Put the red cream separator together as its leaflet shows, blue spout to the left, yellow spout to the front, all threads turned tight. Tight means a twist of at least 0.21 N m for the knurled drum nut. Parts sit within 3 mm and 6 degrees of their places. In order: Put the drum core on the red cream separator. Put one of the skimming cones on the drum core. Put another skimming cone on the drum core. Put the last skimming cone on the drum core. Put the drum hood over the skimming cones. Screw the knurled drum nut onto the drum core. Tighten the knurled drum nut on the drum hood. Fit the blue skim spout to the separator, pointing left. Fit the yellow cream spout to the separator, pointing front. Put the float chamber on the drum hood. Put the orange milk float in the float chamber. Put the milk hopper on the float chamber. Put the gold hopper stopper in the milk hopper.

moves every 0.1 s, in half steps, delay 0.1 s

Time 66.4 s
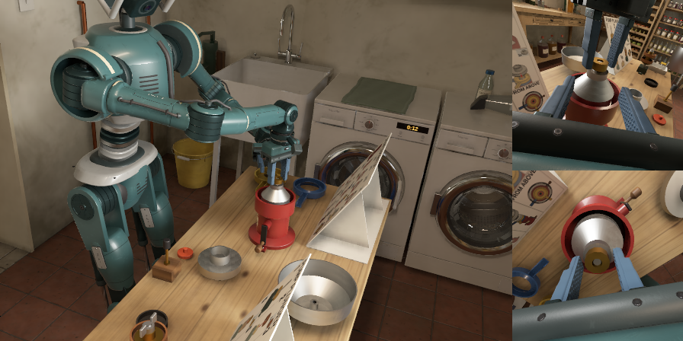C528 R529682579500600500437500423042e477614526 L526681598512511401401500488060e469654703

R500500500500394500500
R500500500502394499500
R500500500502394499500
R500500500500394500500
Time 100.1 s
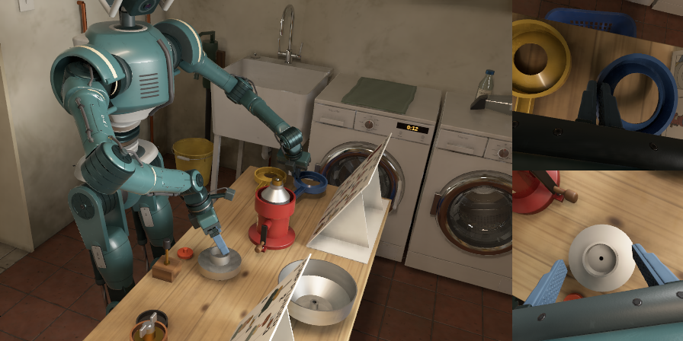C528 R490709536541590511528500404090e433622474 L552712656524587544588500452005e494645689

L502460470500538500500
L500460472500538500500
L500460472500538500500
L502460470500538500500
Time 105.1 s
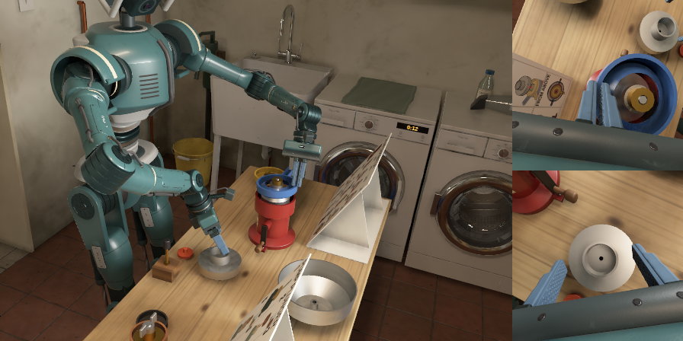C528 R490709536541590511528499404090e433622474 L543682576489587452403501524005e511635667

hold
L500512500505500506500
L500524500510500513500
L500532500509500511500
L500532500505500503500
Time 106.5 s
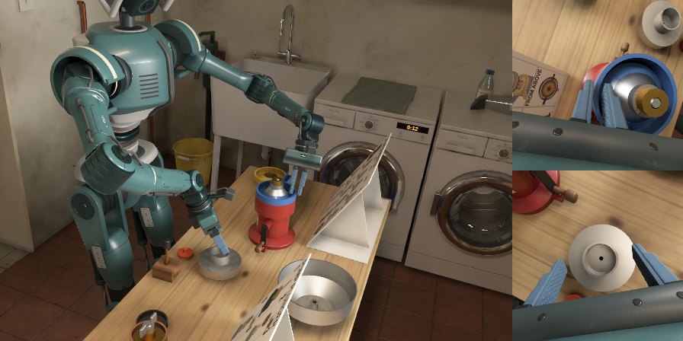C528 R490709536541590511528499404090e433622474 L543689577484589457403494524013e512637663

hold
L501474507500498500500
L500454516500496500500
R500500500 L500458526500482500500
L501476533500468500500
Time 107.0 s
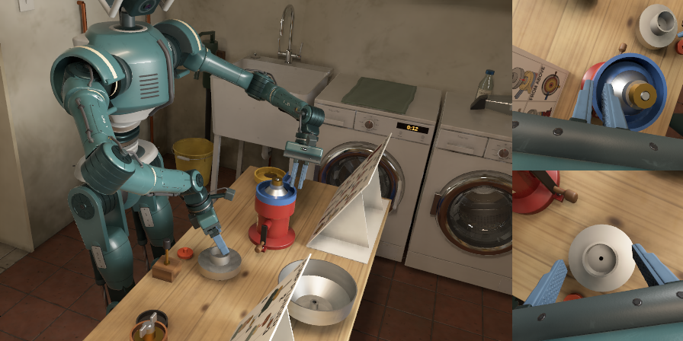C528 R490709535541590511528500404090e433622474 L543683580486589456402494518013e512634668

L500490541500462500500
L500498548500462500500
L500500551502462499500
L500500551502462499500
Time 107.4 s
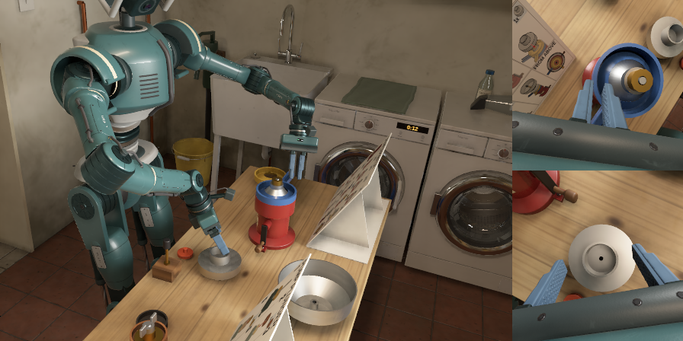C528 R490709536541590511528500404090e433622474 L543681589500589455401495490013e508633680

L500500551500460500500
L500502551500460500500
L500502551502462499500
L500504551502462499500
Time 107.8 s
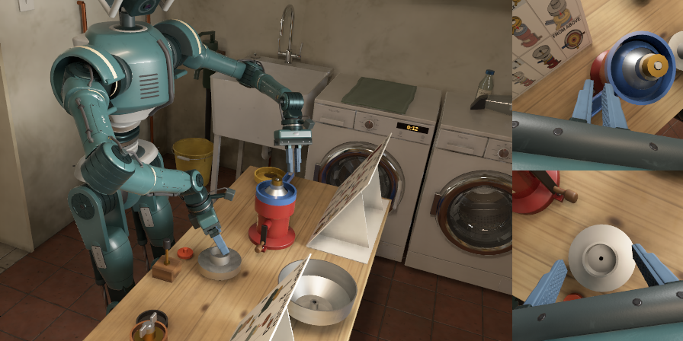C528 R490709536541590511528500404090e433622474 L542681600513589457408495462013e502631691

L500506551502460499500
L500508551500460500500
L500510551500462500500
L499512550502462499500
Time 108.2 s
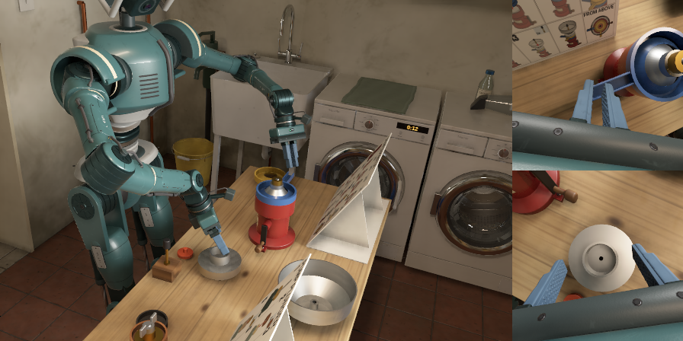C528 R490709536541590511528500404090e433622474 L542683611526589463422496437013e496629699

L499516550502462499500
L500518548503460500500
L500520548501460502500
L499520547500462500500
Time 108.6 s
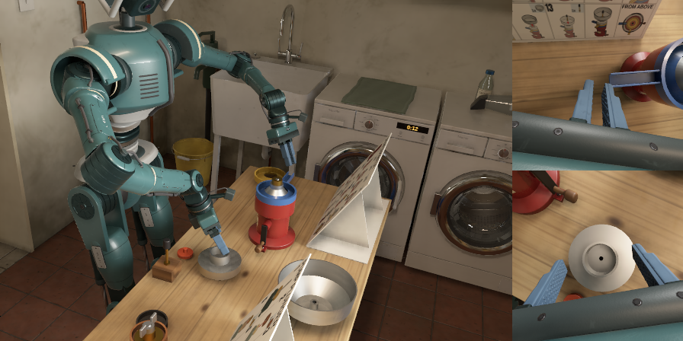C528 R490709536541590511528500404090e433622474 L542686622535590473444497417013e492628704

L497524548502462499500
L498526545503460500500
L498528545501460502500
L498530545503460500500
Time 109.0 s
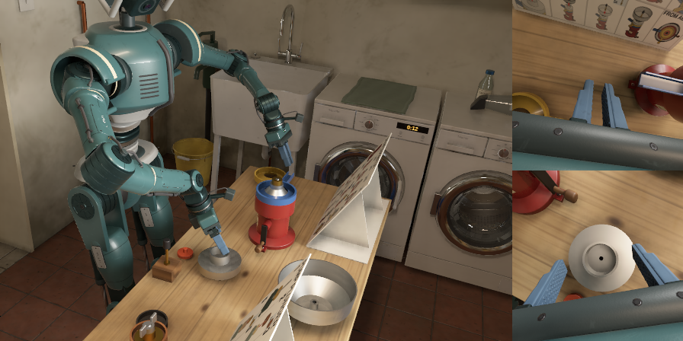C528 R490709535541590511528500404090e433622474 L542692632542590485470498405013e489628707

L498532545503462500500
L496532544500462500500
L498532545500460500500e494502502
L496534547503460500500
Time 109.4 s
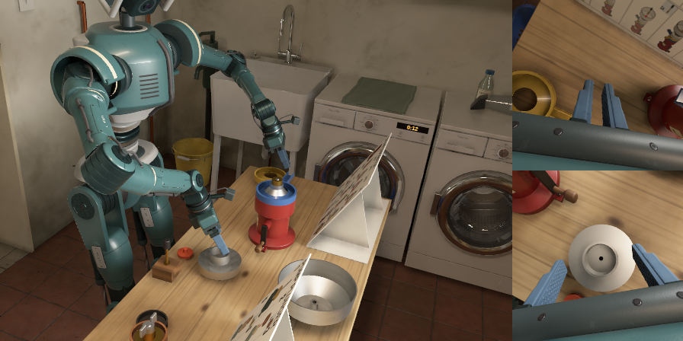C528 R490709535541590511528499404090e433622474 L541698641544590498498498400013e487629708

L495534545503460500500
L494534543501462502500
L496532544501462502500
L496532544501460502500
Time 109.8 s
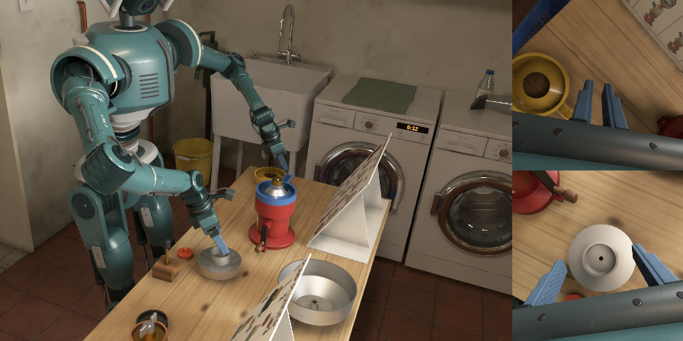C528 R490709536541590511528499404090e433622474 L540705651542590511527500404013e485631708

L495532545501460502500
L494532543500464500500
L495528535500470500500
L497520528502474499500
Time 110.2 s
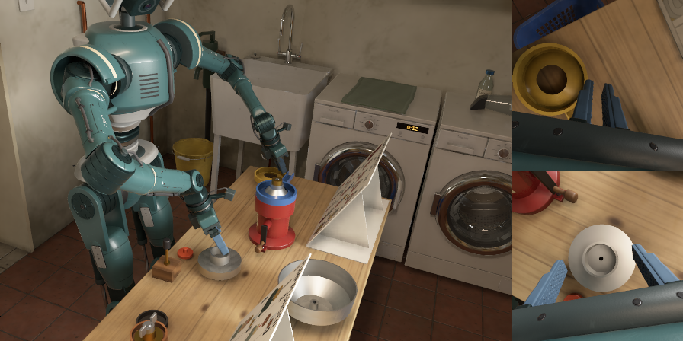C528 R490709536541590511528499404090e433622474 L539712660538590522551500414013e484634707

L498514520503482500500
L497508512501490502500
hold
L501500502500498500500
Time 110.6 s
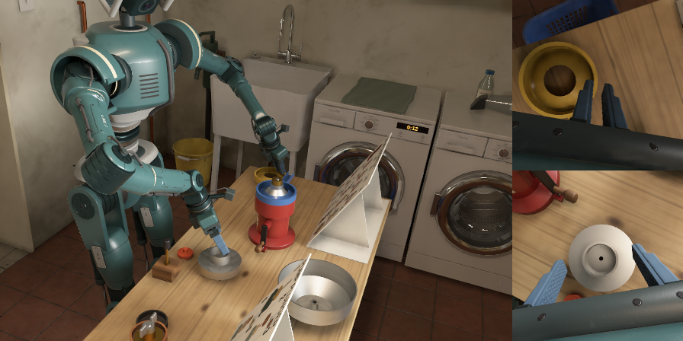C528 R490709536541590511528499404090e433622474 L539714663535590526559501419013e484635707

hold
hold
L499524498
L499548498
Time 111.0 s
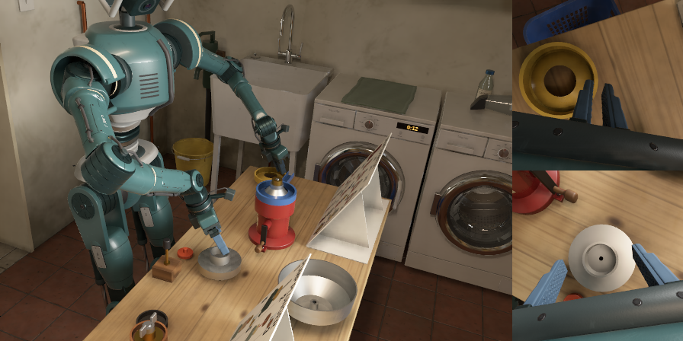C528 R490709536541590511528499404090e433622474 L539716663535590527560501420013e484636706

L499556498
L500548500
L500528500
L500510500
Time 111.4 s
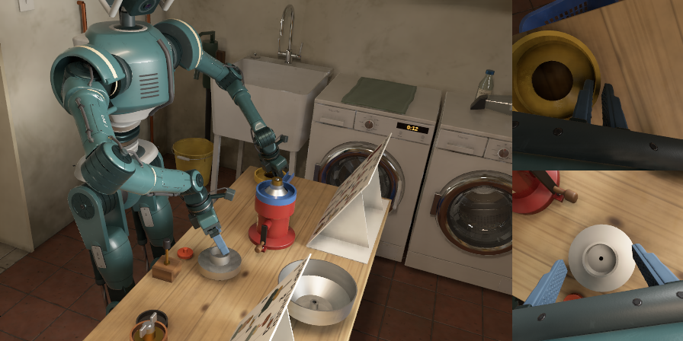C528 R490709536541590511528499404090e433622474 L539725663535590527559501420013e483641703

hold
hold
L500500500500500500487
hold
hold
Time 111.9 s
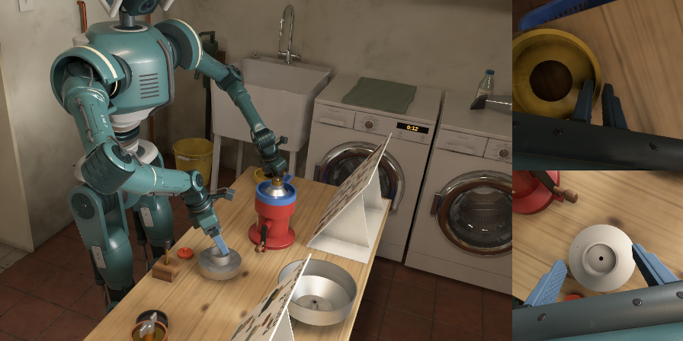C528 R490709536541590511528499404090e433622474 L539726663535590527559501420007e483641703

hold
hold
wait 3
L499472496500504500500
L498444488500508500500
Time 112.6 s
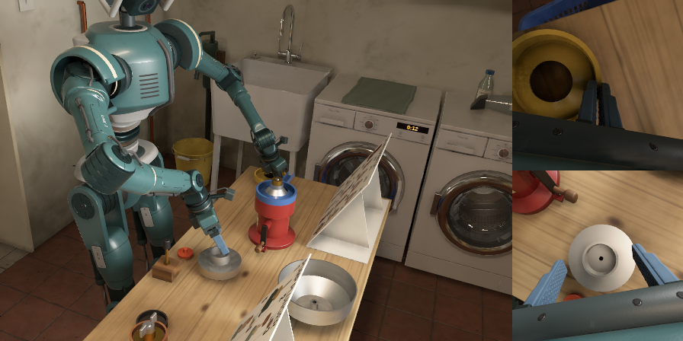C528 R490709536541590511528499404090e433622474 L539725663535590527559501419005e483640704

L496420475500520500500e509456521
L492412461500532500500
L491406453500538500500
L493406452500538500500
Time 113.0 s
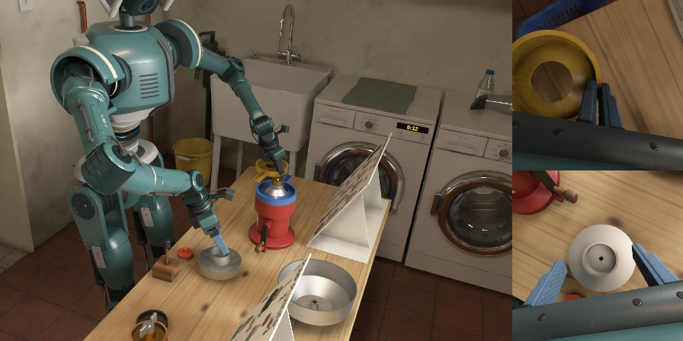C528 R490709536541590511528499404090e434622474 L537708656539590520544500410005e485631708

L493406452500538500500
L491408451500538500500
L489412447500538500500
L486418444500538500500
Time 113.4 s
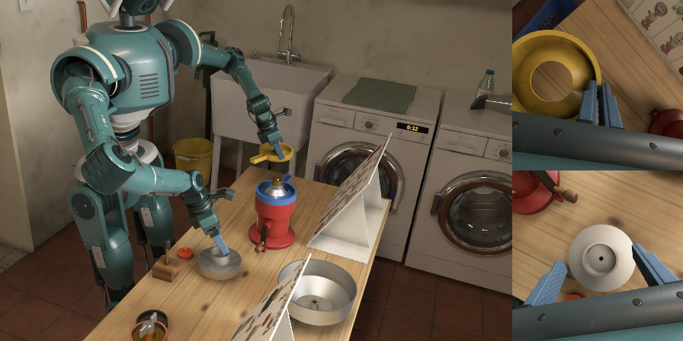C528 R490709536541590511528499404090e434622474 L536688646543590508517500402005e486625710

L487428439500538500500
L486436432500538500500
L484446426500538500500
L482456422500538500500
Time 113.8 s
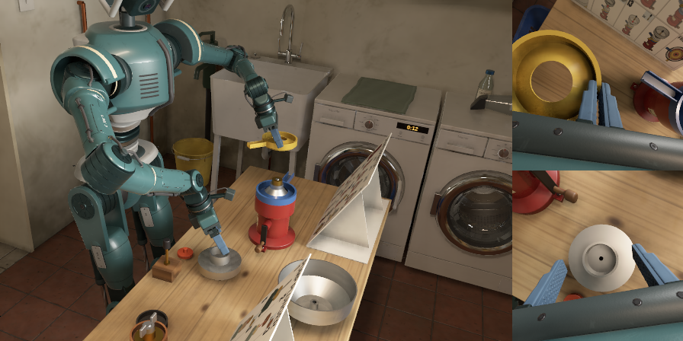C528 R490709536541590511528499404090e434622474 L532673632544590496489500401005e491626706

L480466417500538500500
L476476409500538500500e545526441
L476486402500538500500e548526431
L476492399500538500500
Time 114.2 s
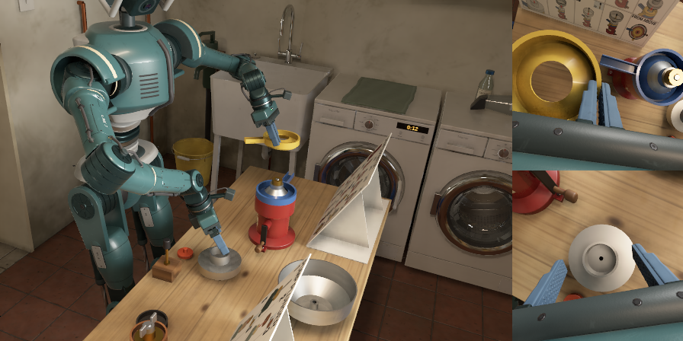C528 R490709536541590511528499404090e434622474 L528667613541590484462500408005e500631694

L475496397500538500500
L473500396500538500500
L472502397500538500500
L473504399500538500500
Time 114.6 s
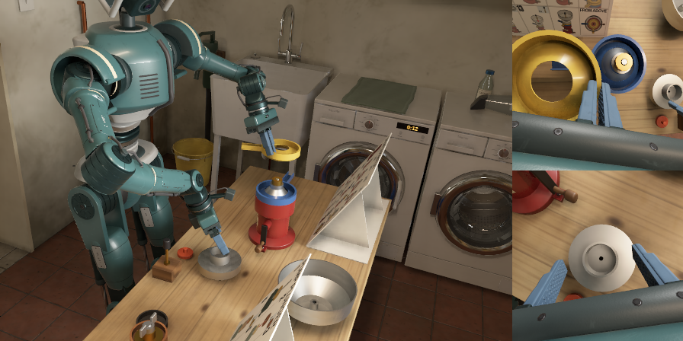C528 R490709536541590511528499404090e434622474 L523667591534590473438500422005e508637676

L473520409500538500500
L477538423499534498500
L486548450499522498500
L493546478
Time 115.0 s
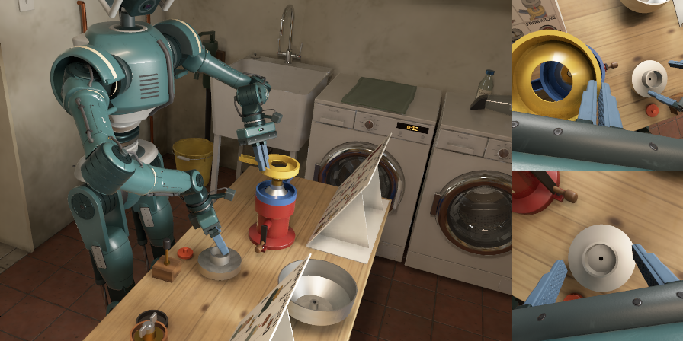C528 R490709535541590511528499404090e433622474 L518672573526590466420501441005e509641664

L498530494
hold
hold
hold
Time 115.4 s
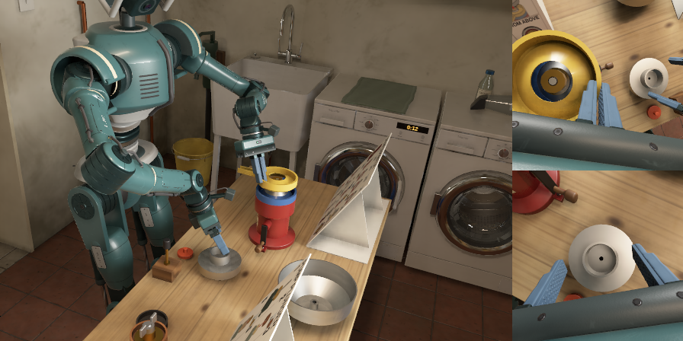C528 R490709536541590511528499404090e433622474 L517678571526590465419501442005e508643664

R500516500500500500480 L502514503500498500500
R500534500 L504530502
R500544500 L503536500500498500500
R500546500 L502528499
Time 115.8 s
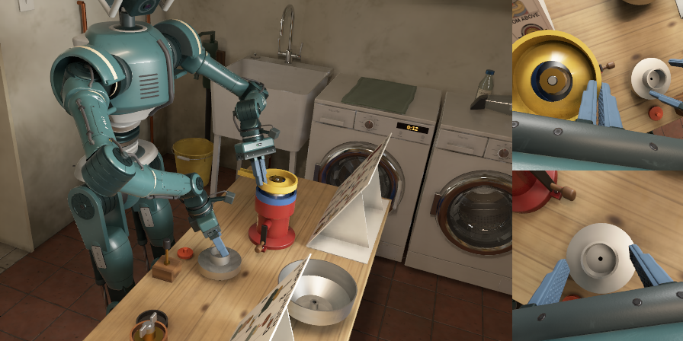C528 R490714535541590511528499404073e434626475 L518682572526590465419500441005e507645665

R500540500e506520511 L500518500
R500530500e506512508
R498516501
R500506500
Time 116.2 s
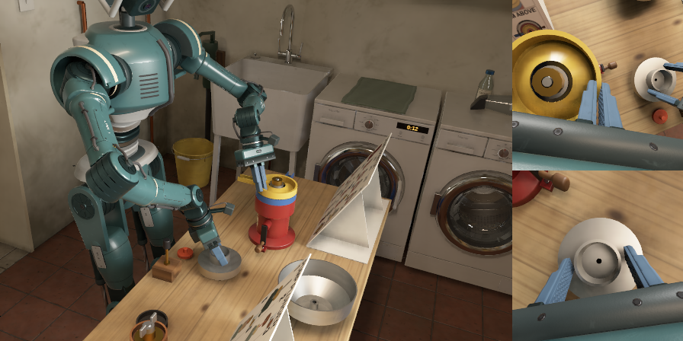C528 R490722535541590511528499404070e435629477 L518685572526590465419501441005e506645665

hold
R500500500
R500500500500500500481 L500500500500500500510
L500500500500500500509
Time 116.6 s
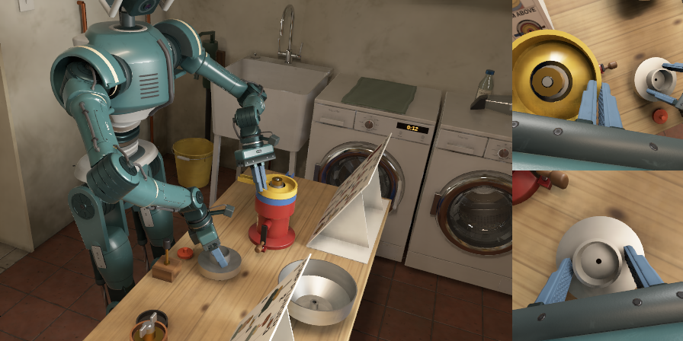C528 R490722535541590511528499404070e435629477 L518685572526590465419501441005e506645665

hold
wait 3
R500500500500500500492
hold
L500496500
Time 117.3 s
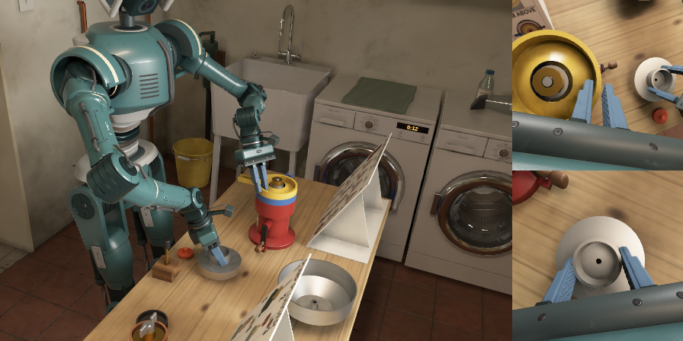C528 R490722535541590511528499404057e435629477 L518685572526590465419501441014e506645665

L500482500
L500468500
L500462500
L500468500
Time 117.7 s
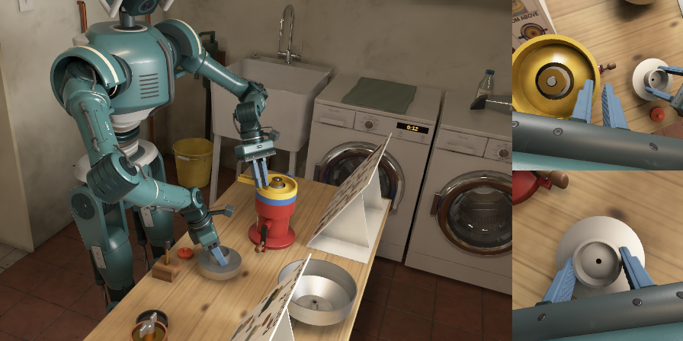C528 R490722535541590511528499404057e435629477 L518679572526590465420501441014e508643664

L499480498
hold
L500500500
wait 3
R502472503 L505488519500494500540
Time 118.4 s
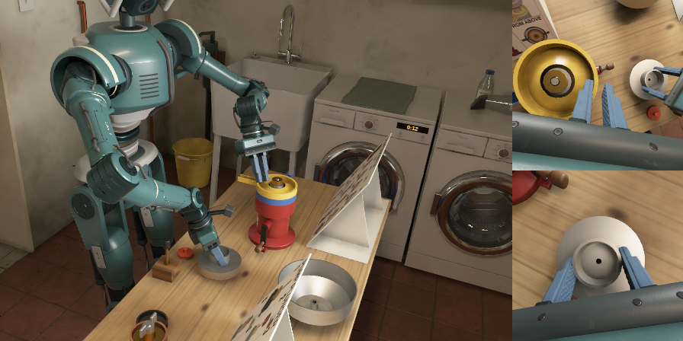C528 R490722535541590511528499404057e435629477 L518677572526590465419501441014e508643664

R509442508 L511476540500490500540
R519416521e517454492 L517460560499486498540
R528406532e530450499 L521452578499482498540
R533398538e534450504 L524444588499480498540
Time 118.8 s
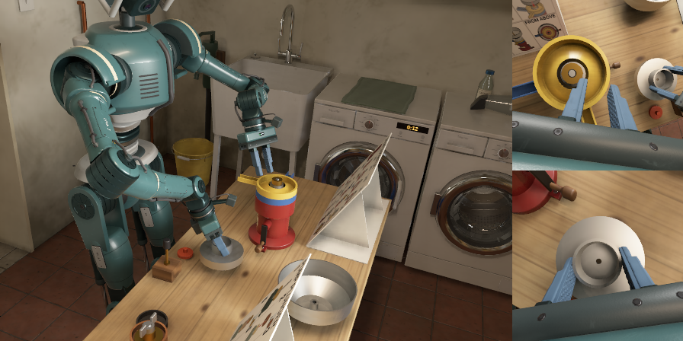C528 R492709538541590511528500404057e438621476 L520671581530590467425501434038e508638674

R533400538e535452508 L524444591500478500538
R531400536e534450511 L525442593500478500500
R533400535e536448517 L525442593500478500500
R537402540502500499500e538444519 L525442593499478498500
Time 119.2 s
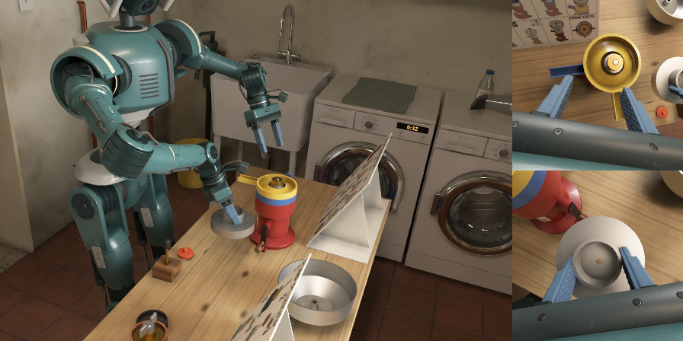C528 R500688546541590511527500404057e445611478 L525658601535589472436501423074e504629690

R539406546 L524446591499478498500
R547416552 L523450584500480500500
R557428562 L520452573500484500500
R564452571 L515466554500488500500
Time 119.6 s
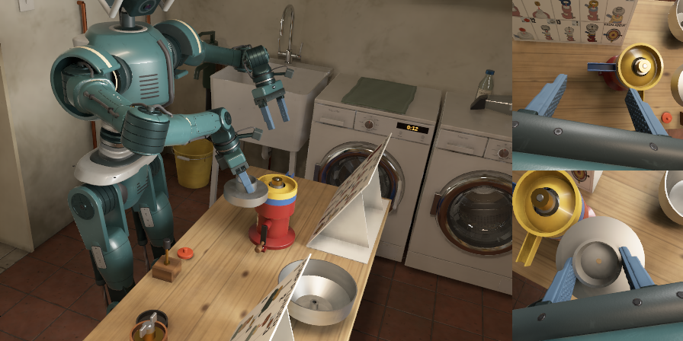C528 R509669556541590512527500404057e456601486 L530647619540589476448500414080e496619704

R568472579e567484577 L509480534500492500500
R568494579 L505492516e490484510
R564508571
R548516554
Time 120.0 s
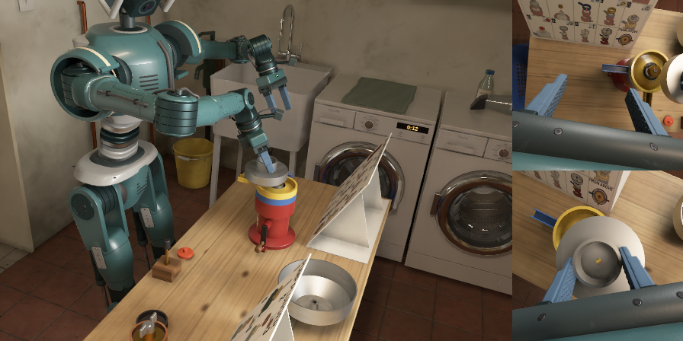C528 R524664573541590512527500404057e469600503 L532643626541589478453500412080e493615708

R531514536
R516508518
hold
hold
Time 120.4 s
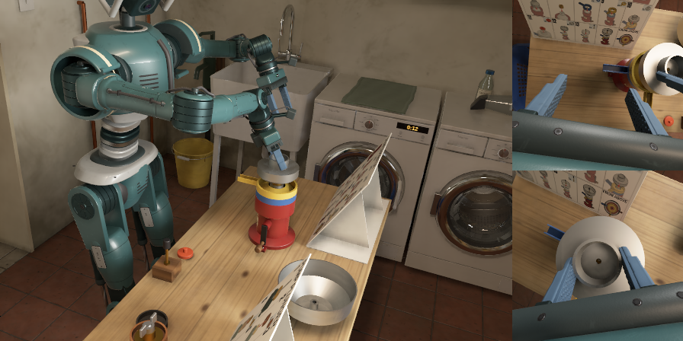C528 R530667579542590512527500404057e472602509 L532643626541589478452500412080e493615708

hold
hold
R500520500
R500540500
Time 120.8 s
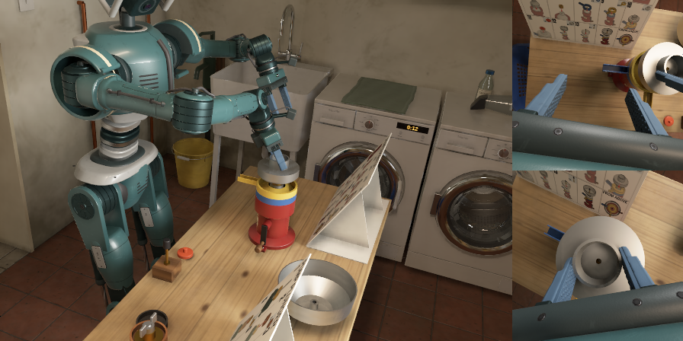C528 R530667579542590512527500404057e472603509 L532643626541589478452500412080e493615708

R500544500
R500534500
R497520500 L500498500
hold
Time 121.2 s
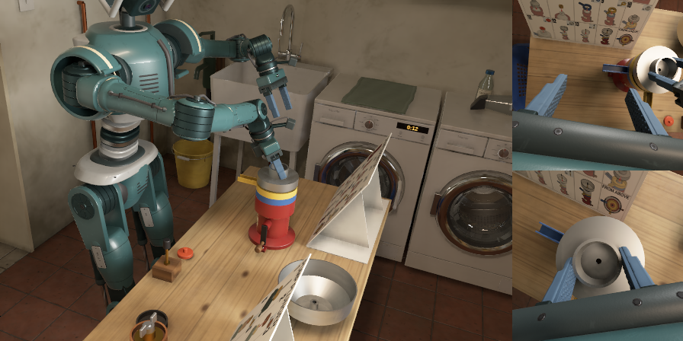C528 R530676579542590512527500404057e472608509 L532643626541589478452500412080e493615708

R500500500
hold
R500502500500500500515
hold
hold
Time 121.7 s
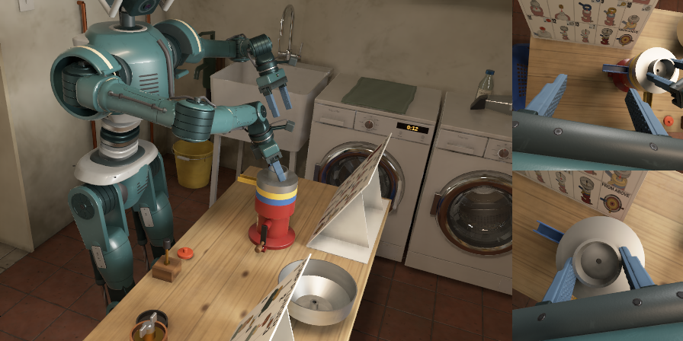C528 R530676579542590511527500404061e472608509 L532643626541589478452500412080e493615707

R500500500
hold
hold
R500496500
R500480500
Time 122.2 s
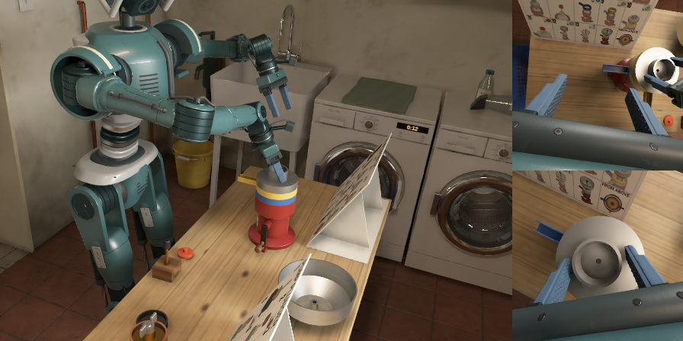C528 R530676579542590512527500404072e472608509 L532643626541589478452500412080e493615707

R500464500
R500458500
R500464500
R502478499
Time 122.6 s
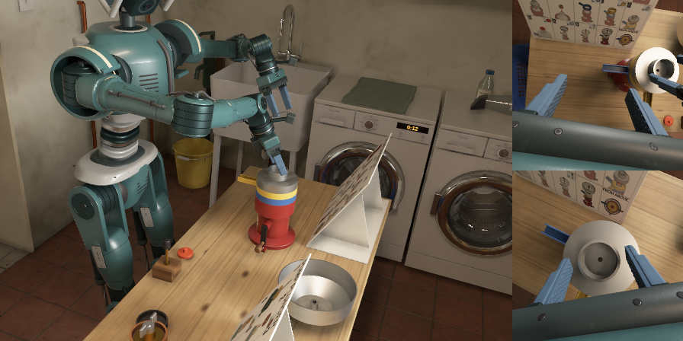C528 R530668579542590512527500404072e472604508 L532643626541589478452500412080e493615707

hold
hold
R510494477499500498460 L490500477500502500480
R521486453499502498460 L478500453500506500500
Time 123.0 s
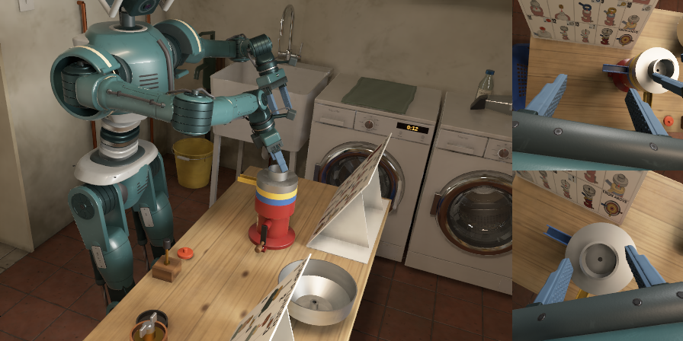C528 R531667578542590511527499404072e471603507 L531643624541589478452500412078e494616706

R531484424499504496460 L467500426501510502500
R539486405498506494463 L461500409501512502500
R543498397497508492500 L454502401501514502500
R543514397497508492500e475502462 L452504398503514500500e561520390
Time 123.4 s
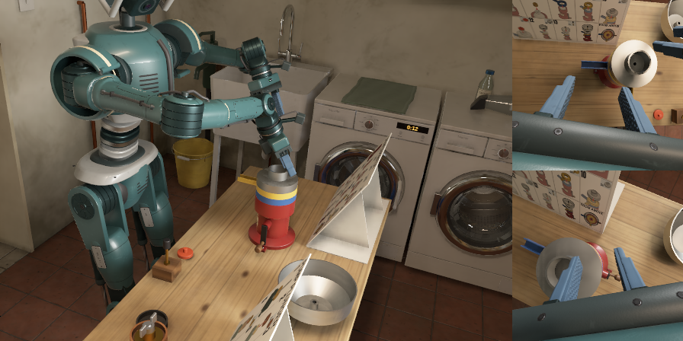C528 R538664559546588508523497403036e466602498 L523643606538589475445500417060e507623689

R540534402495508494500 L449510400503514500500e553500396
R539548405495508494500 L446520403501514502500e542486402
R534566414497506492500 L443532410502516503500e532490411
R532576421497506492500 L443544415502516503500e519510411
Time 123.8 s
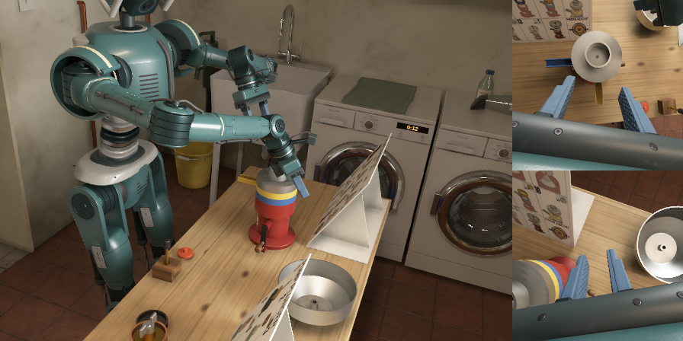C528 R546674538551586503518493402026e462606493 L512647585534590473436501423060e516622667

R529584431497506492500 L440556425500516503500e505530422
R526588436495506494500 L439566433500516503500
R522586441495506494500 L440574443501516502500
R520576448498506494500 L440582450501516502500
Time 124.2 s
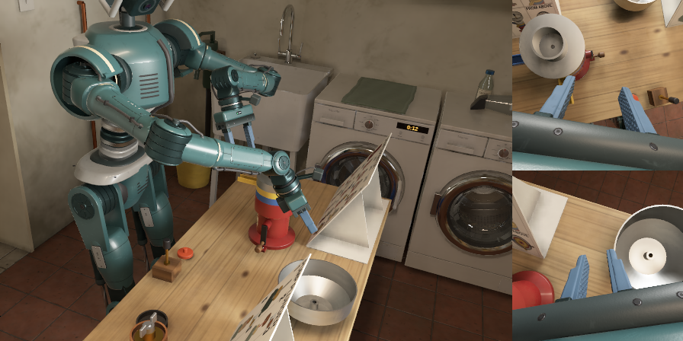C528 R552693524554584498513489401026e461617494 L499661571529591471428501431060e516630651

R516556462499504496500 L442586459501514502500
R510536477498502497500 L443588464500514503500
R505518491 L441590465500514503500
L441590465501514502500
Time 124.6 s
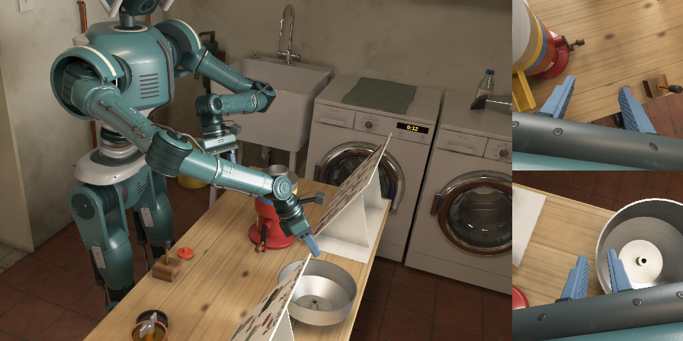C528 R554701518556583496511487401026e461622496 L487680562525592469421501439060e511640643

R500500500 L443588464501514502500
L443588464501514502500
L441590465501514502500
L444588465500514503500
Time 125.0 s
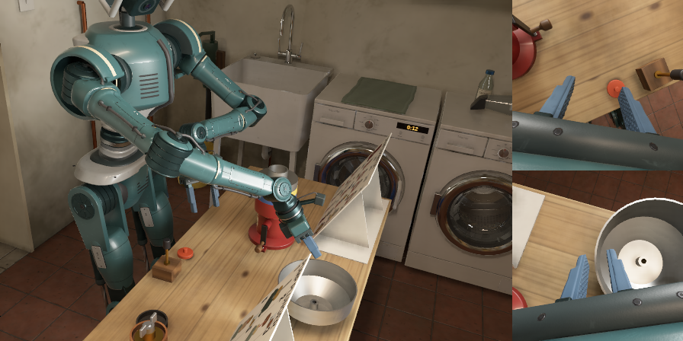C528 R554701518556583496511487401026e461622496 L474699554521592468415501447060e504650635

L451578470500514503500
L459564474501512502500e472520471
L471544482e481512477
L481526489501504502500
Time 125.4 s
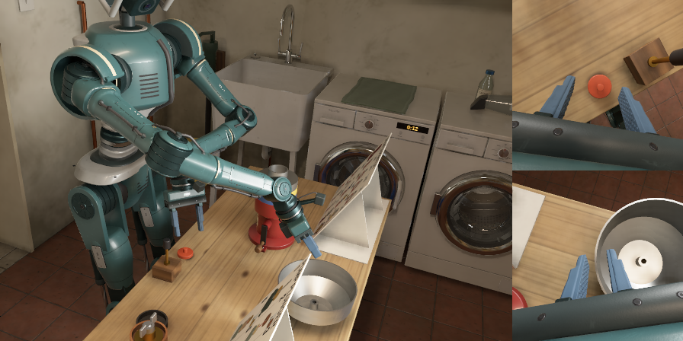C528 R554701518556583496511487401026e461622496 L465713549517593467411501454060e497655629

L492512496
hold
hold
hold
L502524499499500498464
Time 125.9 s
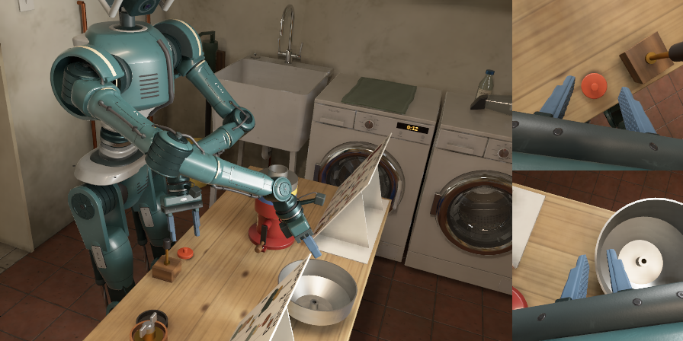C528 R554701518556583496511487401026e461622496 L464715548516593467411500455060e497655628

L502548499
L498554501498500501500
L498546501
L501528502
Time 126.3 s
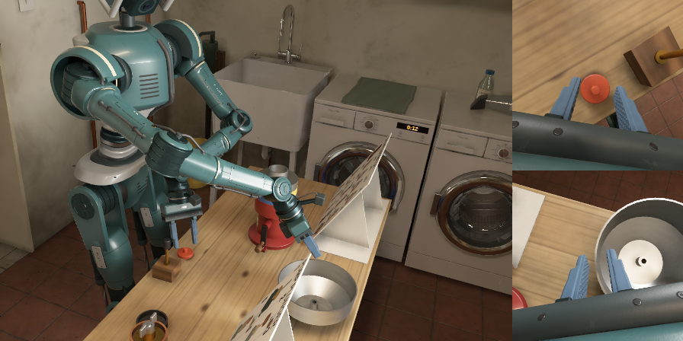C528 R554701518556583496511487401026e461622496 L464724548516593467411500455037e494658629

L500510500
hold
hold
L500500500500500500483
